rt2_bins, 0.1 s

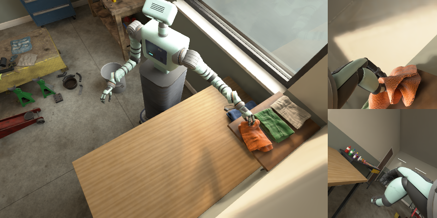R 485 -162 173, 57 26 -78, 81 0 59, 42, tips 13 12 105, 18 67 105, 4 67 105. L 89 774 350, 27 71 -65, -22 -61 -76, 4, tips 5 -24 104, 18 -38 104, 2 -43 107. Base. Camera 789 598 1342, -39 -28 -88, -61 79 3

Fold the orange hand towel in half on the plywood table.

0 128 128 128 128 128 128 120 128 128 128 128 128 128 128 128 128 129 133 134 123 130 128 255 128 128 128 128 128 128 128 128 128 128 128 128
